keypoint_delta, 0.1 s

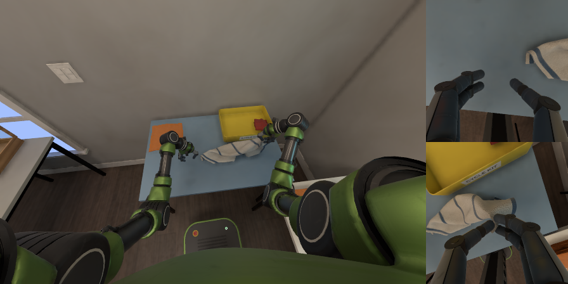R 311 702 485, -2 98 17, 98 6 -21, 0, tips 0 -12 143, 12 3 145, -12 2 146. L -155 816 423, -1 100 -1, 99 2 16, 43, tips 0 31 146, 12 -29 147, -12 -30 147. Base. Head -8 56. Camera 1698, 0 83 56, 100 0 0

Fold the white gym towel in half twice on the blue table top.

R500500500t500508497i500496498m500492496 L564531534502502504494500499t500501500i500500500m500500500 B500500500
